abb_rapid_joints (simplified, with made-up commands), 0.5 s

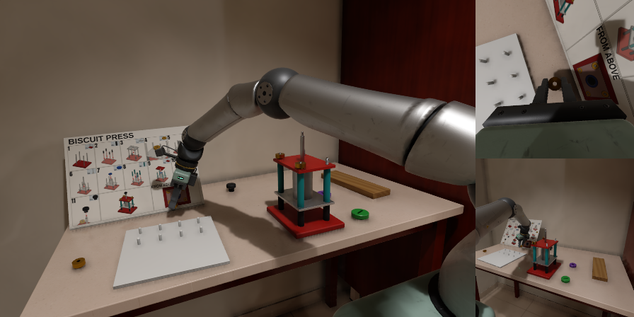R joints -18 68 5 47 18 52 116, 734 323 49, 12 38 -92, 96 -28 1, 25. Torso joints 518. Base. Camera -114 386 387, 92 -31 -24, -34 -94 -6
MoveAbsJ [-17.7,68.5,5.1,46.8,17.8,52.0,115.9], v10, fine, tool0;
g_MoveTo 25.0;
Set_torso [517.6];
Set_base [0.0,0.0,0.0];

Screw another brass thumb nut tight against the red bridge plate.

MoveAbsJ [-14.3,62.5,3.4,44.8,7.8,71.8,93.7], v300, fine, tool0;
g_MoveTo 0.1;
Set_base [0.0,0.1,0.0];
